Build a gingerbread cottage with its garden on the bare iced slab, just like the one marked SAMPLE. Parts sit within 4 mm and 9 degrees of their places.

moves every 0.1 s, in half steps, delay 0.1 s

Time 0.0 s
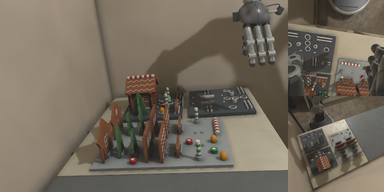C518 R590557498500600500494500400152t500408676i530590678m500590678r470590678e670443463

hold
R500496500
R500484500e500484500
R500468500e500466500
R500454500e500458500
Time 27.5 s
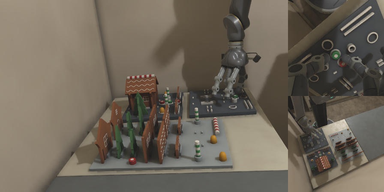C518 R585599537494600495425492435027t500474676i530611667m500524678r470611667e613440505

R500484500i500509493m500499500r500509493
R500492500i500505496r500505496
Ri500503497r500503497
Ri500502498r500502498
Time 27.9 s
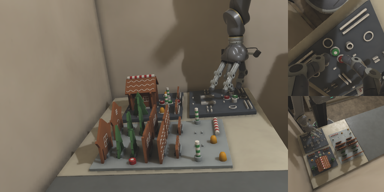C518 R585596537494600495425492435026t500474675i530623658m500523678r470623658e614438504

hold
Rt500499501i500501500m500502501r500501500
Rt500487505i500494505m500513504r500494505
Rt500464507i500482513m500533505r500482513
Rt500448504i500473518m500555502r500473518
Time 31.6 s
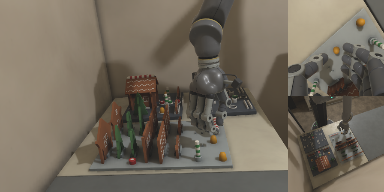C518 R541596450500600500419500441030t500471676i530524678m500524678r470524678e591442441

hold
R500502500
hold
hold
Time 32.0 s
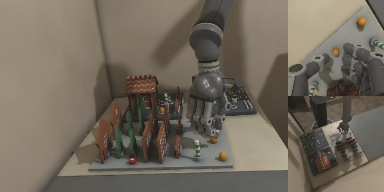C518 R541597450500600500419500441028t500473676i530524678m500524678r470524678e590443441

R501512502
R504524503
R503530501
R501532502e481522492
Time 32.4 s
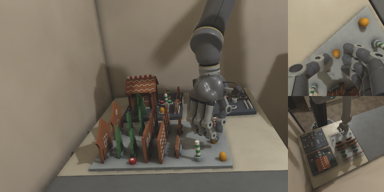C518 R541601450500600500419500441028t500473676i530524678m500524678r470524678e589445442

R500524500e485518492
R500516500e491510500
Re496504502
hold
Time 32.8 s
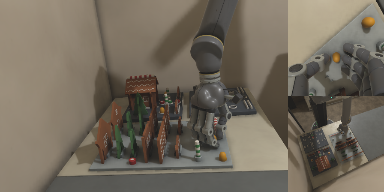C518 R541606450500600500419500441028t500473676i530524678m500524678r470524678e585448441

hold
hold
Rt500505500i500495500m500495500r500495500
hold
Rt500505500i500495500m500495500r500495500
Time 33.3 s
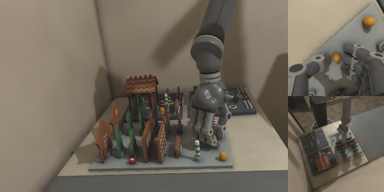C518 R541606450500600500419500441022t500476676i530522678m500522678r470522678e585449441

Rt500505500i500495500m500495500r500495500
Rt500502500i500499500m500499500r500499500
Rt500505498i500498499m500497499r500498499
Rt500507497i500497499m500496498r500497499
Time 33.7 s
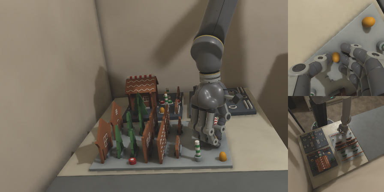C518 R541606450500600500419500441017t500479676i530518678m500519678r470518678e585449441

hold
R500492500t500506498m500495498
R501474502
R509462520i500499500m500493498r500499500
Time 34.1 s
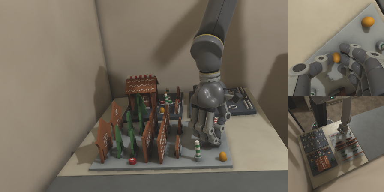C518 R541603451500600500419500441014t500482675i530515677m500520678r470515677e587447441

R520460548502500499500
R529468575
R534476590500498500500
R537482597t500504499
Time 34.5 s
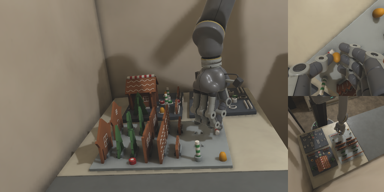C518 R545596463500600501419500441014t500482675i530515677m500520678r470515677e591442446

R540486598501498497500
R540488598
R537488597502498499500
R538490599502498499500
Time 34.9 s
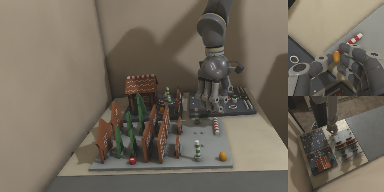C518 R555593487500600501421501439014t500482675i530515677m500519678r470515677e596437464

R538490599501498497500
R538492599
R538494599502498499500
R540496598e513504551
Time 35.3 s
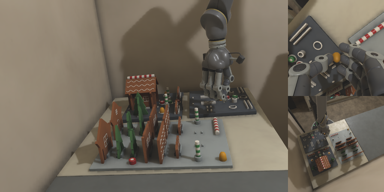C518 R563591510501600501421502438014t500482675i530515677m500519678r470515677e600436477

R540498598502498499500e511508550
R538502599e512512554
R538504599502498499500e514516558
R538506599502498499500e514518558
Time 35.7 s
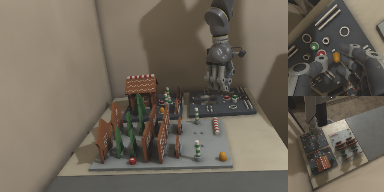C518 R570591529502600502422502437014t500482675i530515677m500519678r470515677e602438486

R539508597502498499500e512520558
R537508597502498499500e512524558
R538510599e514526558
R535516588502498499500e511530552
